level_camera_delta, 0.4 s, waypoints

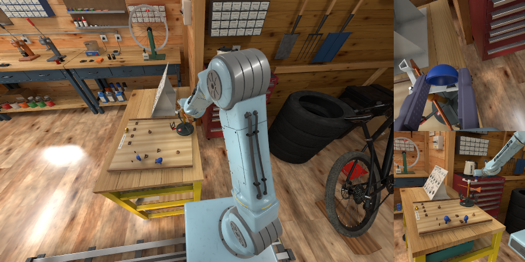R -8 442 639, 0 45 89, 100 0 0, 36. Base. Camera 709, 0 74 67, 100 0 0

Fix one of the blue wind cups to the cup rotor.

R499506499500500500490
